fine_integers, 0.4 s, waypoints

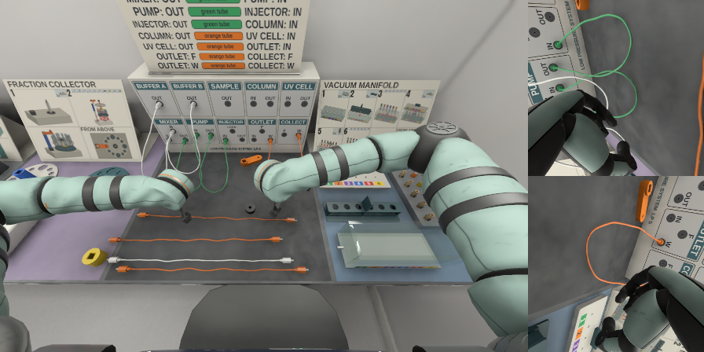R 444 -124 953, 10 -79 -61, 90 33 -29, 13, tips 14 21 90, 14 58 91, 5 37 62. L 433 296 921, 6 73 -68, -93 28 23, 13, tips 14 -21 91, 14 -58 92, 5 -36 62. Base. Head 0 46. Camera 124 1 1390, 62 0 -78, 0 -100 0
44354,-12378,95315,12385,20682,-9427,1343,1415,2108,9047,1415,5768,9141,537,3654,6219,43329,29591,92055,-13849,20773,8614,1326,1413,-2117,9074,1418,-5775,9187,527,-3631,6232,0,0,0,10,8017

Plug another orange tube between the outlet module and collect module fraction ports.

38485,-12355,89367,17895,18166,-8800,1252,1475,2080,9084,1447,5802,9083,537,3657,6231,40521,36880,89168,-17054,18740,8507,1335,1475,-2153,8990,1416,-5779,9182,528,-3634,6245,-1,-1,0,13,8016
